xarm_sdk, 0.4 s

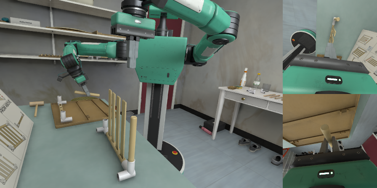R 307 -397 85, -31 30 -90, -73 -69 2, 15. L 691 -38 303, 1 0 -100, 64 -76 1, 0. Base. Camera 1106 66 327, -96 -16 -25, -18 98 7
right.set_servo_cartesian([306.8, -397.3, 84.5, 178.7, 25.7, -47.2])
right.set_gripper_position(113)
left.set_servo_cartesian([691.0, -37.6, 303.3, 179.6, -0.2, 40.2])
left.set_gripper_position(0)
base.move(0.0, 0.0, 0.0)

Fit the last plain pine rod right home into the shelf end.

right.set_servo_cartesian([366.5, -343.6, 121.9, 178.8, 7.6, -48.0])
right.set_gripper_position(51)
left.set_servo_cartesian([690.7, -37.7, 303.3, 179.6, -0.2, 40.1])
left.set_gripper_position(5)
base.move(-0.1, 0.0, 0.0)
